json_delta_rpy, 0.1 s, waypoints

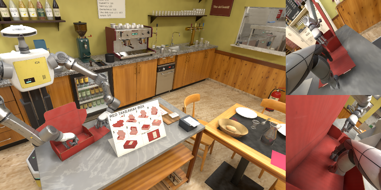R 622 -19 819, 0 1 -100, 1 100 1, 22, tips 15 32 134, 26 69 136, 7 70 135, -11 43 72. L 609 246 824, 0 -17 -99, 0 99 -17, 34, tips 14 -15 124, 17 -83 124, 6 -47 80, -11 -43 71. Base. Camera 1555 -307 1723, -58 65 -49, 73 68 3

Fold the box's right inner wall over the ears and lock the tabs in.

{"right": {"position": {"x": -0.8, "y": -2.3, "z": -9.3}, "rotation": {"roll": 0.6, "pitch": -0.2, "yaw": 0.1}, "grip": 0.28, "thumb": {"thumb_x": -0.9, "thumb_y": -7.3, "thumb_z": 1.2}, "index": {"index_x": 0.0, "index_y": 0.1, "index_z": 0.0}, "middle": {"middle_x": -0.1, "middle_y": -0.3, "middle_z": -0.5}, "ring": {"ring_x": 0.0, "ring_y": 0.0, "ring_z": 0.1}}, "left": {"position": {"x": 1.7, "y": -10.2, "z": 20.1}, "rotation": {"roll": -5.0, "pitch": -0.3, "yaw": 0.0}, "grip": 0.21, "thumb": {"thumb_x": 2.0, "thumb_y": -8.0, "thumb_z": -1.0}, "index": {"index_x": 0.1, "index_y": 0.1, "index_z": 0.5}, "middle": {"middle_x": 0.0, "middle_y": 0.0, "middle_z": 0.1}, "ring": {"ring_x": 0.0, "ring_y": 0.0, "ring_z": 0.1}}, "base": {"forward": 0.0, "left": -0.1, "turn_left": 0.0}}
